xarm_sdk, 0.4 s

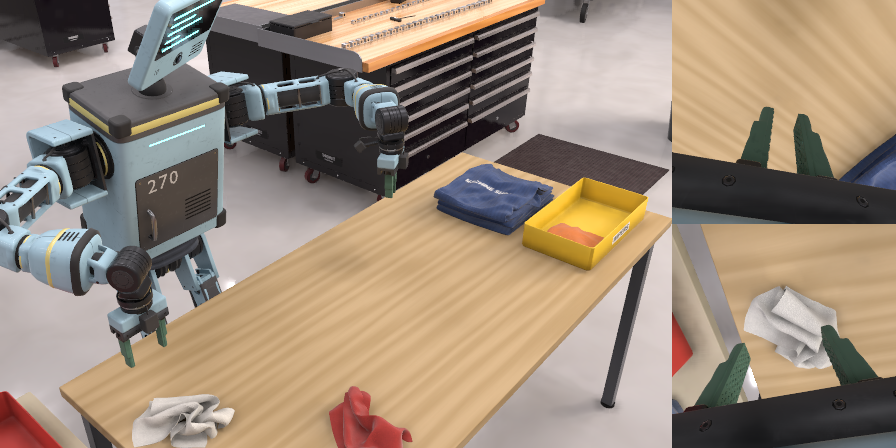R 459 -377 182, -1 0 -100, -4 100 0, 71. L 477 413 248, 0 0 -100, -42 91 0, 22. Base. Camera 1522 -909 1138, -59 62 -51, 73 68 -2
right.set_servo_cartesian([458.5, -376.6, 182.2, 179.7, -0.8, -177.5])
right.set_gripper_position(552)
left.set_servo_cartesian([477.0, 412.8, 248.4, 180.0, 0.3, -155.1])
left.set_gripper_position(168)
base.move(0.0, 0.0, 0.0)

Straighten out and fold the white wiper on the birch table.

right.set_servo_cartesian([493.3, -436.3, 130.6, 180.0, -0.5, -172.7])
right.set_gripper_position(265)
left.set_servo_cartesian([477.0, 412.5, 248.1, 179.9, 0.3, -155.1])
base.move(0.0, 0.2, 0.0)
